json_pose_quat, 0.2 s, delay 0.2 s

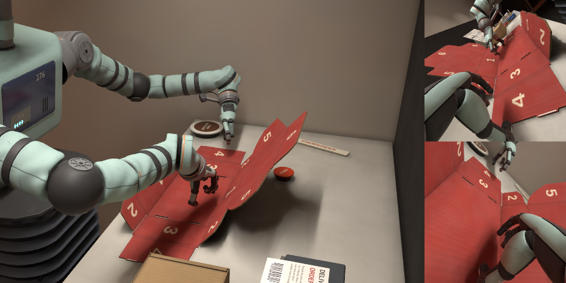R 476 115 821, 1 2 -100, 37 93 3, 37, tips 12 5 95, 13 73 95, 5 37 62. L 454 409 836, 10 -24 -97, -36 89 -26, 36, tips 13 -6 95, 13 -73 95, 5 -36 62. Base. Camera 783 -838 1467, -26 86 -44, 96 29 0
{"right": {"position": [0.476, 0.115, 0.821], "rotation": [0.003, 0.188, 0.982, 0.013], "gripper": 0.037, "thumb": [0.012, 0.005, 0.095], "index": [0.013, 0.073, 0.095], "middle": [0.005, 0.037, 0.062]}, "left": {"position": [0.454, 0.409, 0.836], "rotation": [0.025, -0.189, 0.973, -0.130], "gripper": 0.036, "thumb": [0.013, -0.006, 0.095], "index": [0.013, -0.073, 0.095], "middle": [0.005, -0.036, 0.062]}, "base": [0.000, 0.000, 0.000]}

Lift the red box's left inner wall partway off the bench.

{"right": {"position": [0.475, 0.113, 0.796], "rotation": [0.003, 0.192, 0.981, 0.013], "middle": [0.005, 0.036, 0.061]}, "left": {"position": [0.456, 0.406, 0.809], "rotation": [0.025, -0.187, 0.973, -0.129], "middle": [0.005, -0.036, 0.063]}}
